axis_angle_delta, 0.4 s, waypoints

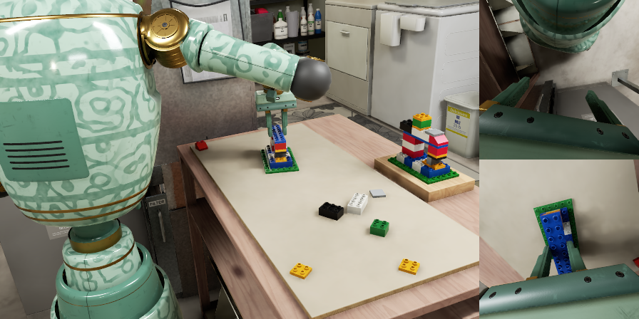R 305 -459 857, 1 -1 -100, -13 99 -1, 31. L 243 33 662, 0 0 -100, 0 100 0, 110. Base. Camera -903 -474 1321, 91 10 -41, 7 -99 -8

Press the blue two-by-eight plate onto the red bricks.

right position: 0.0 0.0 -1.9; rotation: 0.76 0.60 -0.24 0.6; gripper: 2.1
left position: 0.1 -0.1 0.0; rotation: 0.77 0.63 -0.08 0.1
base: 0.0 0.0 0.0
